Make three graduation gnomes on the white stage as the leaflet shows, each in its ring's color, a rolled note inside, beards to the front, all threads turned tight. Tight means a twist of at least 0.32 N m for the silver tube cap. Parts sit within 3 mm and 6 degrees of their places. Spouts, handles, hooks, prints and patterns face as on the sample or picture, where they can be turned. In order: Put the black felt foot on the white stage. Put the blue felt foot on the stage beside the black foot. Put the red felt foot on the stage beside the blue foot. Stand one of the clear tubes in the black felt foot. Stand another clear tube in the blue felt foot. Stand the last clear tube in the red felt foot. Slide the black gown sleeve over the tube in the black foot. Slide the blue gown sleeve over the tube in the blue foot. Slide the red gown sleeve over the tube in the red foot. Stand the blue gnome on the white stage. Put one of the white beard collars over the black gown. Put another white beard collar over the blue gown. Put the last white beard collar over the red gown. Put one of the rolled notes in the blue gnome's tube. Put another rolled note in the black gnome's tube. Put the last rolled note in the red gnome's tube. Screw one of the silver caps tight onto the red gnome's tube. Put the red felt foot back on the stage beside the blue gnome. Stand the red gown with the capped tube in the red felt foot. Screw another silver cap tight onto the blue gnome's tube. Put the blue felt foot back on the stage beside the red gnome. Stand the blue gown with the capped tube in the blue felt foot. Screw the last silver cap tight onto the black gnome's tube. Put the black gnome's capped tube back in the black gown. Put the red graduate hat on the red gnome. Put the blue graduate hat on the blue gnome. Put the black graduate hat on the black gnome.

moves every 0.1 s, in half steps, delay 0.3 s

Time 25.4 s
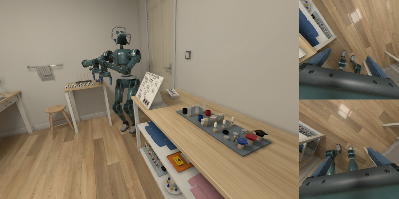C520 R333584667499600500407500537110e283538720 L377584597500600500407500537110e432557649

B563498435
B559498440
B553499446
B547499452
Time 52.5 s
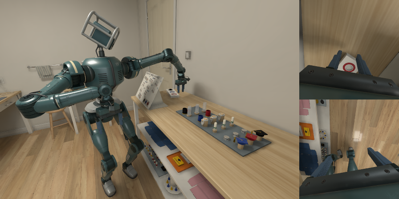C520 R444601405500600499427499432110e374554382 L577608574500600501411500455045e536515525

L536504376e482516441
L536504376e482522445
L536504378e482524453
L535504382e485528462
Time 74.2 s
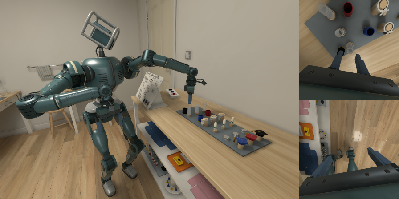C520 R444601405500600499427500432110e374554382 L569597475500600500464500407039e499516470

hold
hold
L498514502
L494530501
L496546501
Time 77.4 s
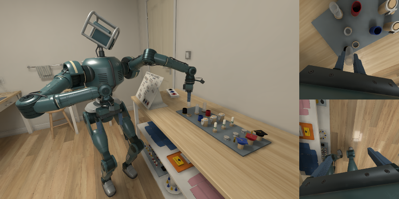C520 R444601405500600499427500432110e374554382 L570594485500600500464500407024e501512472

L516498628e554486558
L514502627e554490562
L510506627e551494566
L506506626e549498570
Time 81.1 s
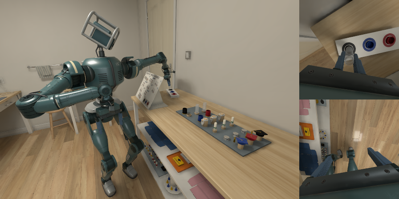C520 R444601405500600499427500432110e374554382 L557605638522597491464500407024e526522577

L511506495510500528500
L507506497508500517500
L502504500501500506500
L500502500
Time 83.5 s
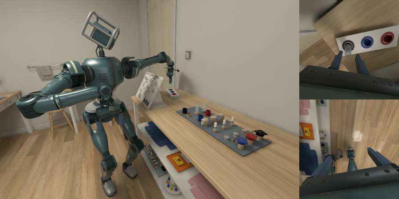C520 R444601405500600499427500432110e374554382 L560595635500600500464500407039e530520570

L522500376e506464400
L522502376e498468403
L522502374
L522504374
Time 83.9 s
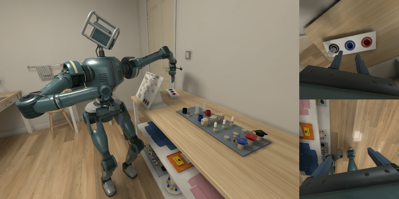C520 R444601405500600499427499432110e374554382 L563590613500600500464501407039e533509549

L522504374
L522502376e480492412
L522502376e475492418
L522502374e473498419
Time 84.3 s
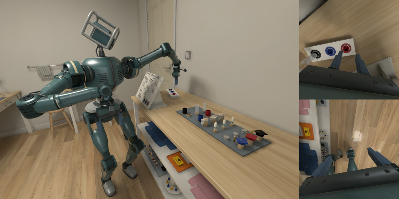C520 R444601405500600499427499432110e374554382 L568591586500600501464501407039e532504528

L522504374e471504421
L522504376e468508427
L522502376
L522502376
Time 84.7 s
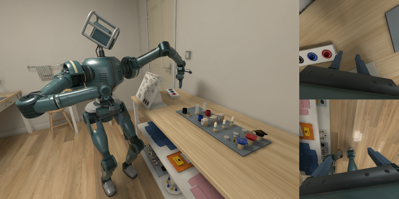C520 R444601405500600499427500432110e374554382 L572591559500600500464500407039e527503509

L522502374
L522504376e471518451
L522504376e474520458
L522502376e477524462
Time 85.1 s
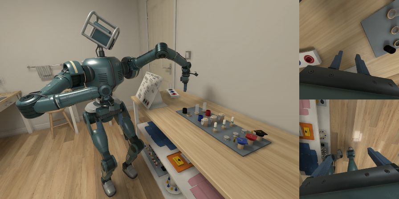C520 R444601405500600499427500432110e374554382 L577592532500600500464500407039e520506494

L522504376e482530467
L521506382e489530476
L518512402
L515518423
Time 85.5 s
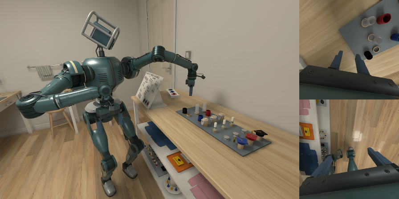C520 R444601405500600499427500432110e374554382 L581593505500600500464500407039e515511484

L510524457
L505528482
L501520496
hold
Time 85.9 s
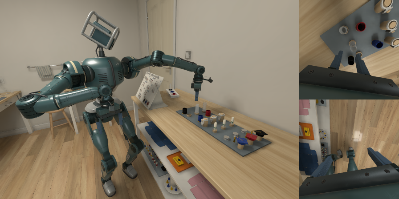C520 R444601405500600499427500432110e374554382 L585595484500600501464500407039e514518480

hold
hold
hold
L500526500
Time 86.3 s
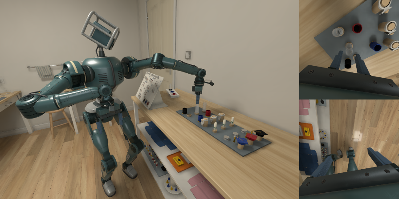C520 R444601405500600499427500432110e374554382 L585599481500600500464500407039e514521480

L500550500
L500560502e508528503
L500550500
L500528500
hold
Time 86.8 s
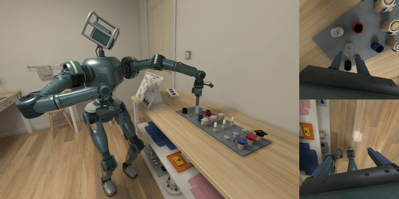C520 R444601405500600499427500432110e374554382 L585604481500600500464500407039e515524480

hold
L500500500500500498480
hold
L500500500500500500500
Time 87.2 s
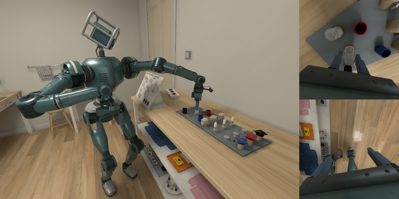C520 R444601405500600499427500432110e374554382 L585611481500600500464500407039e516528480

hold
hold
L500500500500500500493
L500500500500500500504
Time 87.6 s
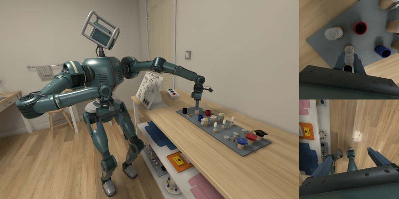C520 R444601405500600499427500432110e374554382 L585611481500600500464500407025e516528480

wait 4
L500478502
L497456508
L493446533
L488452567e497450510
L482466596e504452517
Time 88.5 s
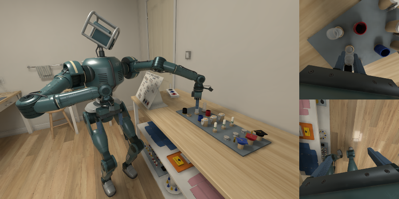C520 R444601405500600499427500432110e374554382 L585608482500600500464500407024e516527480

L478480612e509458523
L477490622e516466531
L477494622e521472535
L476496624e526476542
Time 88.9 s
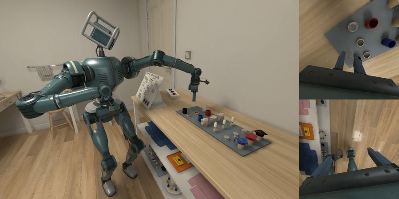C520 R444601405500600499427500432110e374554382 L582599497500600500464500407024e514517481

L478494624e529478549
L479496622e531480555
L479496622e532484559
L477496622e531484565
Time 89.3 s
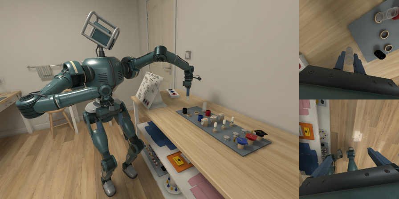C520 R444601405500600499427500432110e374554382 L577598524500600500464500407024e519510489

L474496624500500498500
L474496624499500494500
L474496624497500492500
L474496624497500490500e519484596
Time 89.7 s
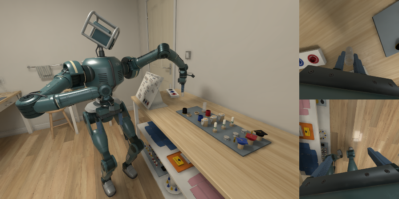C520 R444601405500600499427500432110e374554382 L573597550500600500464500407024e526506502

L474496624497500490500e514486603
L474496624495500489500e507490606
L474496624496500487500
L473498621496500487500
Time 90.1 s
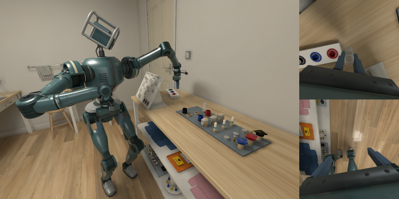C520 R444601405500600499427500432110e374554382 L567596577507600497464500407024e531503520

L474500615498500488500
L478508596497500490500
L484516572497500492500
L492522541499500494500
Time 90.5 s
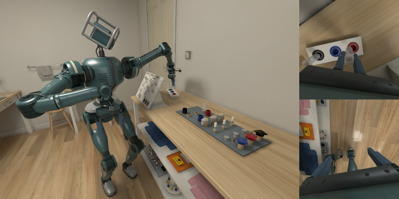C520 R444601405500600499427500432110e374554382 L562595603516599494464500407024e532503543

L497526518499500494500
L499518504
hold
hold
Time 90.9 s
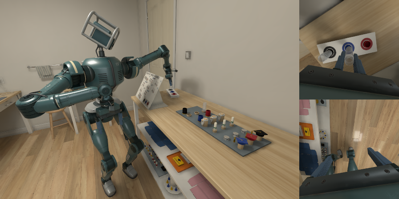C520 R444601405500600499427500432110e374554382 L559599616521597492464500407024e530508558

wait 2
L500506498
L502512498e497500506
L500514498
L500512498
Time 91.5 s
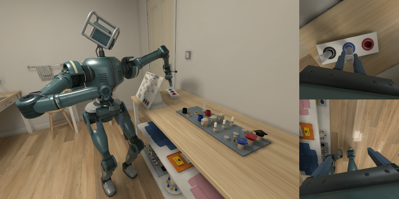C520 R444601405500600499427500432110e374554382 L559601617522597491464500407024e530509560

L500510500
L500508502
L496506501
L494504501502500502500
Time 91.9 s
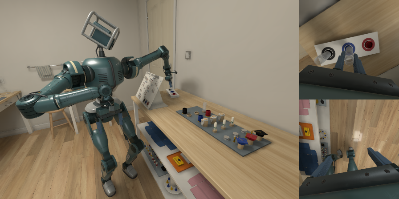C520 R444601405500600499427500432110e374554382 L559603616522597491464500407024e530509561

L500502502505498511500
L506502499507498519500
L508506497510500528500
L511508495510500528500
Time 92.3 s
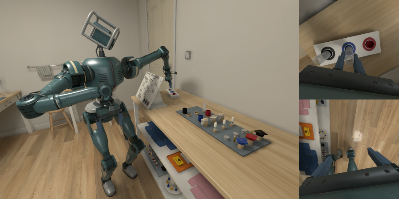C520 R444601405500600499427500432110e374554382 L558604616522597492464500407024e530510561

L507506497506500517500
L502504498501500506500
hold
L500504500500500500500
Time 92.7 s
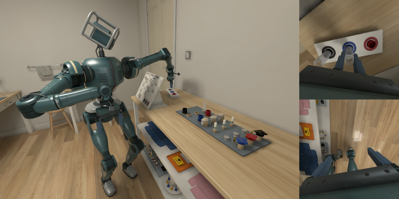C520 R444601405500600499427500432110e374554382 L560605616505600499464500407024e534514556

hold
hold
L502506500500500502500
L502510498501500504500
L502512498
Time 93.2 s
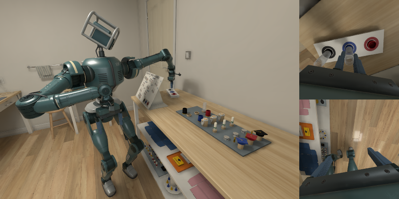C520 R444601405500600499427500432110e374554382 L560605616502600500464501407024e534515555

L502512498
hold
L502506500498500500515
hold
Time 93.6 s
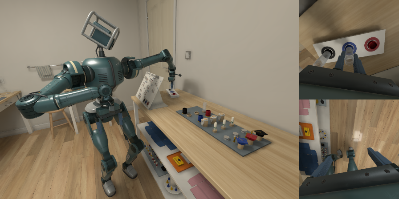C520 R444601405500600499427500432110e374554382 L561607616500600501464501407024e534517555

hold
hold
L500494500
L500472500
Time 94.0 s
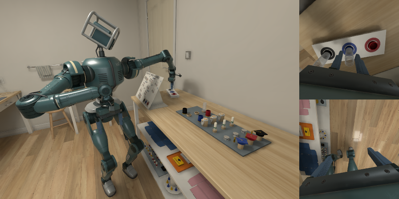C520 R444601405500600499427500432110e374554382 L561608616500600500464500407039e534518556

L500448498
L503434490e495466477
L507434479e494462469
L518448446e498464445
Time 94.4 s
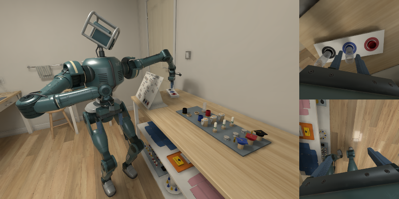C520 R444601405500600499427500432110e374554382 L561604616500600500464500407039e534516555

L529464411e501470421
L536482386e499478409
L539494378e495484408
L539502378e493492410
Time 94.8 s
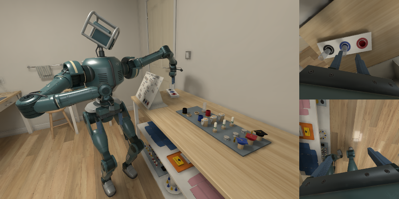C520 R444601405500600499427500432110e374554382 L564591607500600500464500407039e534509547

L542504377e490498414
L540504376e487504419
L540504376e485508423
L540504376e482512427
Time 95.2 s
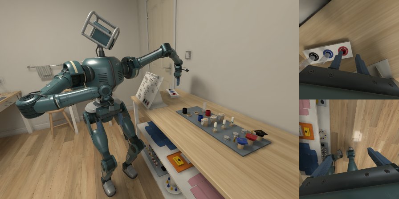C520 R444601405500600499427500432110e374554382 L572590582500600500464500407039e533505528

L541504379e481514433
L541504379e480518439
L542504377e482520445
L540504376e483524451
